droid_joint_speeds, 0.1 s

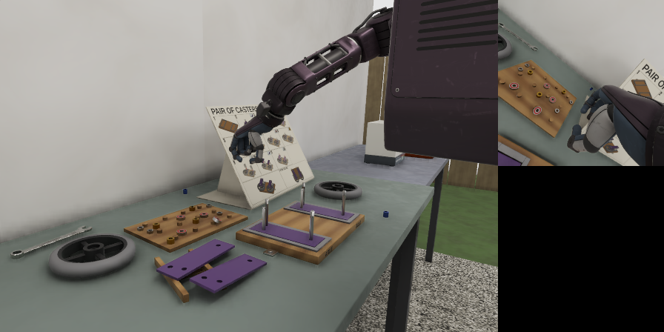R joints 103 35 -124 110 49 -48 86, 527 -72 143, 0 4 -100, 98 20 0, 13, tips 14 20 90, 15 56 91, 6 36 62, -9 34 55, -18 33 50. Torso joints 705. Base. Camera -86 433 307, 75 -63 -21, -64 -77 1

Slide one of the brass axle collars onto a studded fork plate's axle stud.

[-0.03, -0.40, -0.16, -0.61, 0.64, 0.95, -1.35, 0.84, 0.000, -0.009, 0.005, 0.000, 0.019, 0.001, 0.000, 0.000, 0.000, 0.000, 0.000, 0.000, 0.000, 0.000, 0.000, 0.000, 0.000, 0.000, 0.00]
